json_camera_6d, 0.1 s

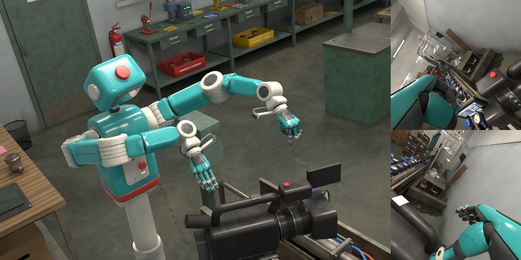R 49 147 1190, 42 86 30, 15 26 -95, 63, tips 10 -8 81, 14 70 82, 2 70 82, -8 70 80, -18 67 69. L 276 35 1236, 22 93 30, -40 -19 90, 0, tips 14 -29 53, 11 -32 82, 4 -29 49, -7 -27 44, -15 -26 39. Camera 2224, -14 -87 -48
{"right": {"position": [0.049, 0.147, 1.190], "rotation": [0.893, -0.449, 0.019, 0.150, 0.258, -0.954], "gripper": 0.063, "thumb": [0.010, -0.008, 0.081], "index": [0.014, 0.070, 0.082], "middle": [0.002, 0.070, 0.082], "ring": [-0.008, 0.070, 0.080], "little": [-0.018, 0.067, 0.069]}, "left": {"position": [0.276, 0.035, 1.236], "rotation": [-0.888, 0.319, -0.331, -0.402, -0.188, 0.896], "gripper": 0.000, "thumb": [0.014, -0.029, 0.053], "index": [0.011, -0.032, 0.082], "middle": [0.004, -0.029, 0.049], "ring": [-0.007, -0.027, 0.044], "little": [-0.015, -0.026, 0.039]}}

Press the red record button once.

{"done": true}
